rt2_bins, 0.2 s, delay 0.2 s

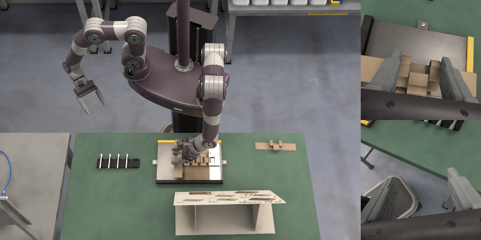R 269 -307 116, 37 67 -64, 88 -48 0, 77. L 317 134 65, 28 -61 -74, -91 -42 0, 57. Base. Camera 1042 543 1775, -46 -24 -86, -43 90 -2

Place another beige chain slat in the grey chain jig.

0 128 128 128 128 128 128 47 128 127 124 128 128 128 133 128 128 128
